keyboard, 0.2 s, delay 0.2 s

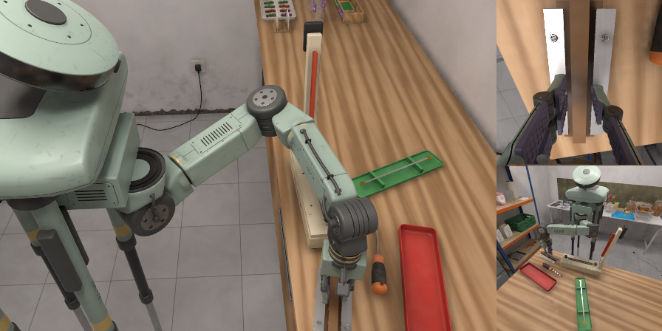R 179 846 507, 0 100 0, 98 0 -18, 28. Base. Camera 889, -1 68 73, 100 1 0

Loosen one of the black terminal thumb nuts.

> a2 r32 w35 i1 q1 z6
